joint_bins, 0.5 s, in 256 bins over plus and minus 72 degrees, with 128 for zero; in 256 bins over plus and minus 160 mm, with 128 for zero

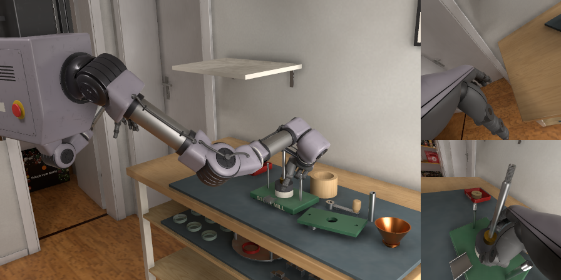R joints 24 41 70 76 -77 -27, 535 -462 75, -12 39 -91, 94 34 2, 51, tips 15 12 124, 23 79 126, 5 78 125, -12 43 56, -28 40 51. L joints 21 2 108 2 -92 1, 555 281 150, 0 0 -100, -100 0 0, 96, tips 15 12 123, 26 -105 124, 5 -106 125, -16 -106 122, -40 -102 103. Torso joints 524. Base. Camera -636 -1012 641, 77 55 -30, 57 -82 -5

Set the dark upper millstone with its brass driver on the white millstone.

128 128 129 128 128 128 162 127 109 130 129 142 129 128 140 130 128 128 129 128 128 129 128 128 128 128 128 128 255 128 128 128 128 128 128 128 128 128 128 128 128 128 128 128 128 128 128 128
